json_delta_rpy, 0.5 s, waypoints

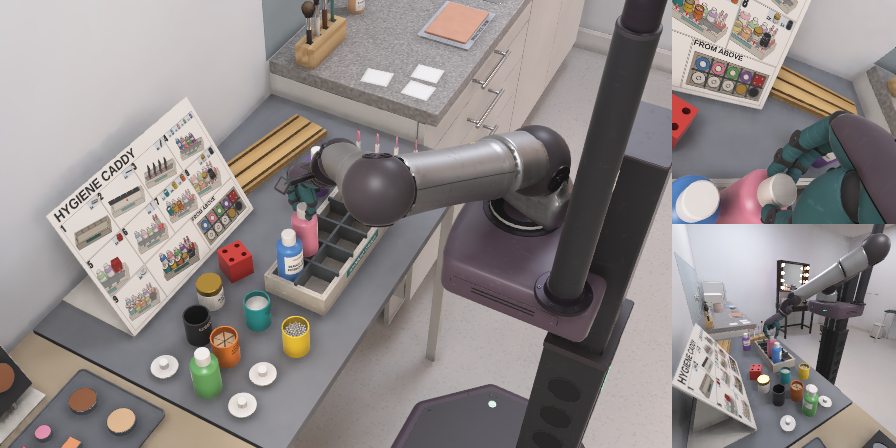R 486 33 172, 0 0 -100, 87 -50 0, 21, tips 15 27 124, 24 62 126, 6 63 125, -10 43 56, -22 42 50. Base. Camera -170 1067 1357, 35 -61 -71, -87 -49 0

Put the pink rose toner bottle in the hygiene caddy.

{"arm": {"position": {"x": -0.7, "y": -0.7, "z": -12.6}, "rotation": {"roll": -0.1, "pitch": 0.6, "yaw": -0.2}, "grip": 0.07, "thumb": {"thumb_x": 1.2, "thumb_y": 13.6, "thumb_z": -2.8}, "index": {"index_x": -1.4, "index_y": -7.8, "index_z": -2.3}, "middle": {"middle_x": 0.3, "middle_y": -5.9, "middle_z": -2.2}, "ring": {"ring_x": -0.1, "ring_y": 0.2, "ring_z": -0.1}, "little": {"little_x": 0.4, "little_y": 0.0, "little_z": -0.1}}, "base": {"forward": 0.2, "left": 0.0, "turn_left": 0.0}}
